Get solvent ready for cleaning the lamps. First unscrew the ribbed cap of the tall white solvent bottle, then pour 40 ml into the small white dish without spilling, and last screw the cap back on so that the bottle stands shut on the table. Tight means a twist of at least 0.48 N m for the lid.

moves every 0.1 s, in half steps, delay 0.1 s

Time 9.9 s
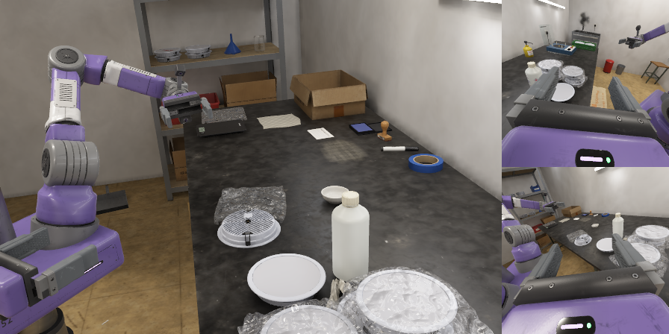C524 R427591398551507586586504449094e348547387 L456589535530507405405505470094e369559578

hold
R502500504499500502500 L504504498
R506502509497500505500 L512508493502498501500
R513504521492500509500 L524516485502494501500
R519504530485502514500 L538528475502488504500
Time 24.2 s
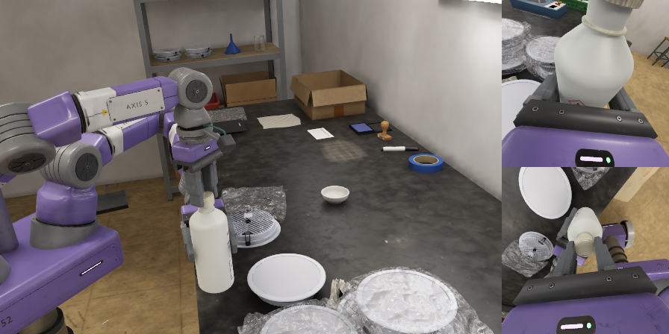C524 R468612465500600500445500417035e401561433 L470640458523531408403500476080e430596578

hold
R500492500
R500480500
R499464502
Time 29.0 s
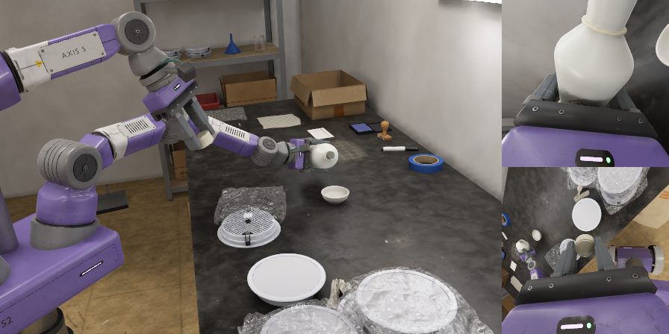C524 R471579465542591507451529418035e384544424 L552656610587531538484591462080e434604576

L506512499524508511500
L504506501520506509500
L504502501517506507500
L504500498511504505500
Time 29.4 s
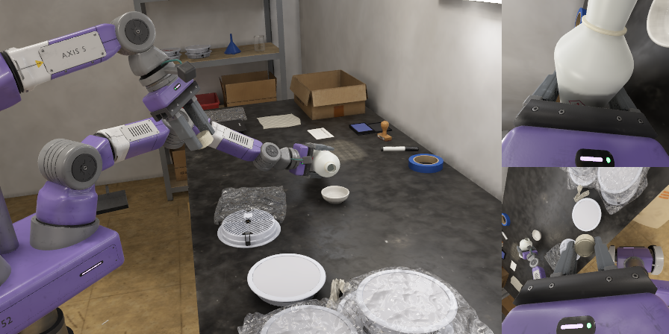C524 R471579465542591507451529418035e384544424 L553659610587531539475595481080e437606573

L503498499507502504500
L502498501505502503500
L500498500
hold
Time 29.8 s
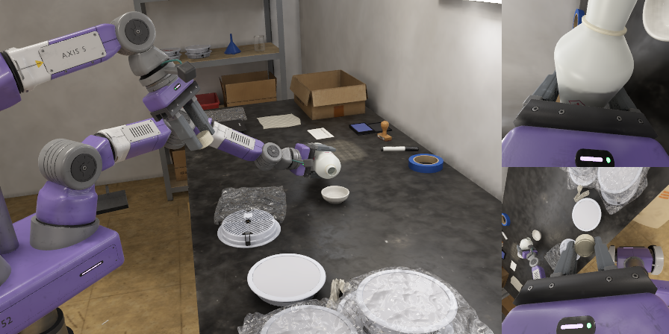C524 R471580465542591507451529418035e384544424 L554660610587532538471595488080e438606572

hold
hold
L500498500501500498500
hold
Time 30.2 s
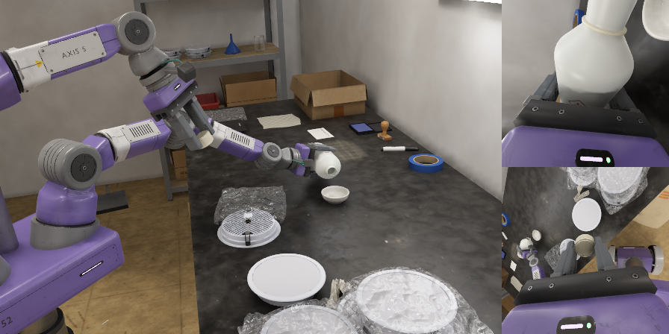C524 R471580465542591507451529418035e384544424 L554660610587532538471595488080e438606572

hold
hold
hold
hold
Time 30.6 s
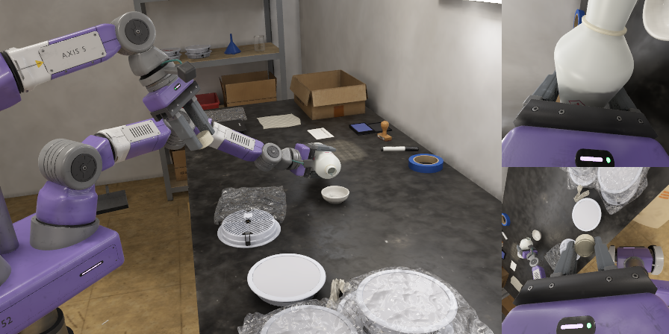C524 R471580465542591507451529418035e384544424 L554660610587531538471595488080e438606572

hold
hold
hold
hold
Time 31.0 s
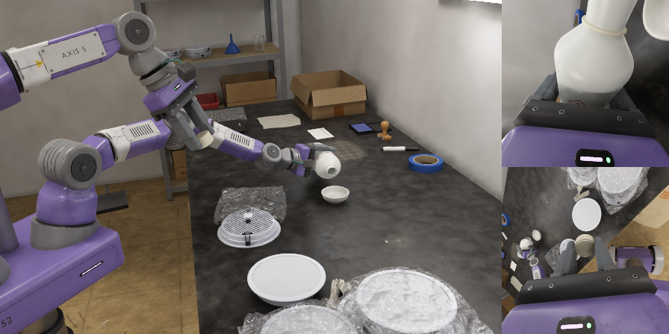C524 R471580465542591507451529418035e384544424 L554660610587531538471595488080e438606572

hold
hold
hold
hold
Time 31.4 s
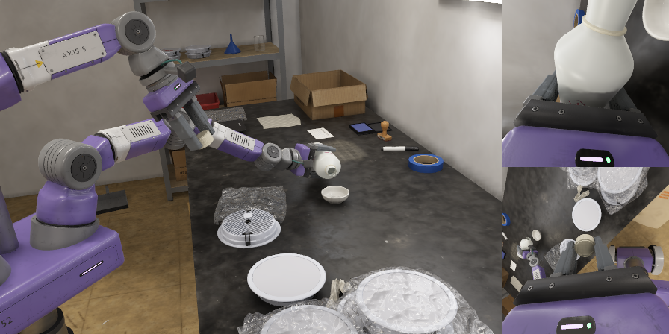C524 R471580465542591507451529418035e384544424 L554660610587531538471595488080e438606572

hold
hold
hold
hold
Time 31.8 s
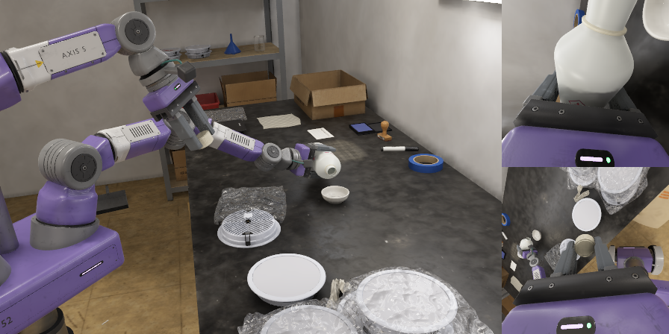C524 R471580465542591507451529418035e384544424 L554660610587531538471595488080e438606572

hold
hold
hold
hold
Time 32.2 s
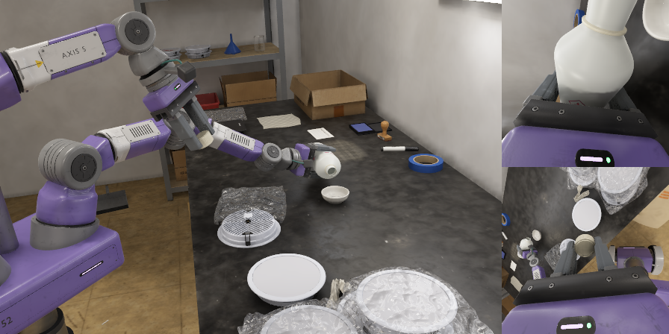C524 R471580465542591507451529418035e384544424 L554660610587531538471595488080e438606572

hold
hold
hold
hold
